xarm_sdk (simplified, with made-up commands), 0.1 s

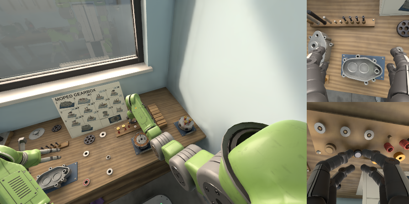R 650 -115 33, 20 3 -98, -17 99 0, 15, tips 18 -15 147, 18 16 147, -18 13 146, -18 -14 146. L 512 393 165, 40 14 -91, 3 -99 -15, 126, tips 18 74 147, 18 -74 147, -18 -74 147, -18 74 147. Base. Camera 107 -32 773, 64 -28 -72, -41 -91 0
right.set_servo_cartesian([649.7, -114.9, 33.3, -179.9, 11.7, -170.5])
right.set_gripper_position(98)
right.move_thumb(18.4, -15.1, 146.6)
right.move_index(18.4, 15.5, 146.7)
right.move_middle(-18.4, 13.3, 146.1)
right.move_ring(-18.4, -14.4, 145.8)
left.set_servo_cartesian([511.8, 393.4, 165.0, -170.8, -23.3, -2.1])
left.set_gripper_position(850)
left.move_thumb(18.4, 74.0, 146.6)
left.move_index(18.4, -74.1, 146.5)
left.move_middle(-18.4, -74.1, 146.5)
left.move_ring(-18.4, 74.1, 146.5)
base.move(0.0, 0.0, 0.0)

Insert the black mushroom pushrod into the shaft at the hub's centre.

right.set_servo_cartesian([650.1, -115.1, 33.9, -179.9, 11.8, -170.4])
right.set_gripper_position(0)
right.move_thumb(18.4, -6.4, 142.7)
right.move_index(18.4, 3.8, 141.7)
right.move_middle(-18.4, 3.6, 141.5)
right.move_ring(-18.4, -4.7, 141.8)
left.set_servo_cartesian([512.0, 393.6, 164.9, -170.8, -23.4, -2.1])
base.move(0.0, -0.2, 0.0)
